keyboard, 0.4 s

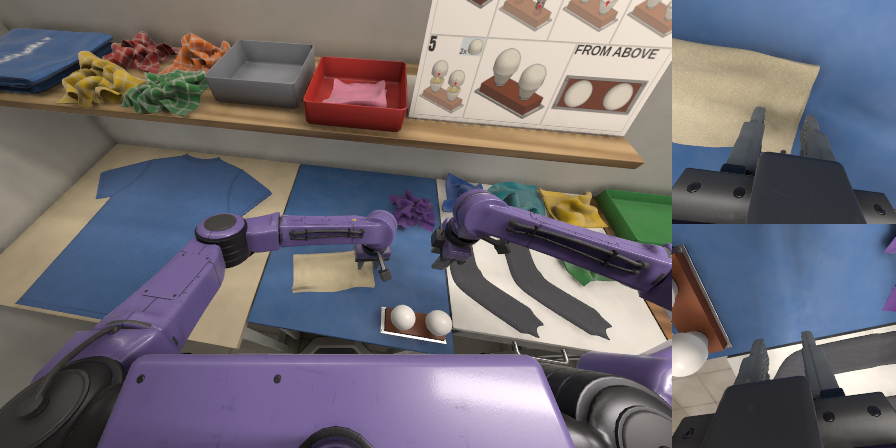R 274 557 248, 0 100 0, 20 0 98, 36. L 99 662 274, -1 100 -1, 100 1 5, 39. Base. Head 0 57. Camera 695, 0 84 54, 100 0 0

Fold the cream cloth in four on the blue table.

L> d1 f7 w1
